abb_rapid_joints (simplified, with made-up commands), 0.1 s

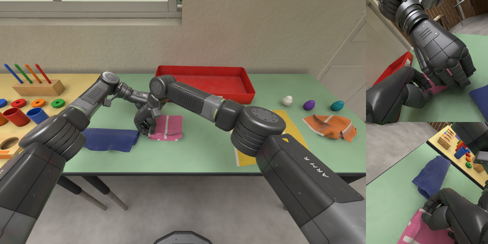R joints 85 -5 -80 51 93 -69 -38, 531 138 23, -5 -15 -99, 0 99 -15, 0, tips 16 42 122, 21 57 124, 4 57 124, -13 54 122, -28 56 109. L joints 80 18 -62 27 118 -85 -89, 628 140 23, -6 -30 -95, 0 95 -30, 0, tips 16 -42 122, 21 -58 125, 4 -57 124, -13 -54 121, -27 -56 109. Torso joints 205. Base. Head 0 40. Camera 143 1 511, 67 0 -74, 0 -100 0
T_ROB_R: MoveAbsJ [85.3,-5.3,-80.5,50.6,93.3,-69.0,-37.7], v10, fine, tool0;
T_ROB_R: g_MoveTo 0.3;
T_ROB_R: Set_thumb [16.0,41.9,122.2];
T_ROB_R: Set_index [21.0,57.2,124.5];
T_ROB_R: Set_middle [3.8,57.3,124.0];
T_ROB_R: Set_ring [-12.6,54.0,121.9];
T_ROB_R: Set_little [-28.0,56.0,109.4];
T_ROB_L: MoveAbsJ [80.1,18.2,-62.3,26.5,117.9,-85.0,-89.2], v10, fine, tool0;
T_ROB_L: g_MoveTo 0.4;
T_ROB_L: Set_thumb [15.7,-42.1,122.0];
T_ROB_L: Set_index [20.9,-57.9,124.6];
T_ROB_L: Set_middle [3.8,-57.2,124.1];
T_ROB_L: Set_ring [-12.8,-53.7,121.4];
T_ROB_L: Set_little [-27.4,-55.8,109.1];
Set_torso [205.4];
Set_base [0.0,0.0,0.0];
Set_head [0.0,40.0];

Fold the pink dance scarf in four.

T_ROB_R: MoveAbsJ [86.3,-5.1,-82.4,50.8,95.3,-68.1,-37.7], v80, fine, tool0;
T_ROB_R: g_MoveTo 0.0;
T_ROB_R: Set_thumb [16.0,42.9,122.2];
T_ROB_R: Set_index [21.0,55.2,124.5];
T_ROB_R: Set_middle [3.8,57.3,125.0];
T_ROB_R: Set_ring [-12.6,56.0,121.9];
T_ROB_R: Set_little [-28.0,58.0,109.4];
T_ROB_L: MoveAbsJ [80.2,18.2,-62.3,26.7,117.9,-85.0,-89.0], v10, fine, tool0;
T_ROB_L: g_MoveTo 0.0;
T_ROB_L: Set_thumb [15.7,-43.1,122.1];
T_ROB_L: Set_index [20.9,-54.9,123.6];
T_ROB_L: Set_middle [3.8,-57.2,125.1];
T_ROB_L: Set_ring [-12.8,-56.7,121.3];
T_ROB_L: Set_little [-27.4,-58.8,109.1];
Set_base [0.0,0.2,0.0];
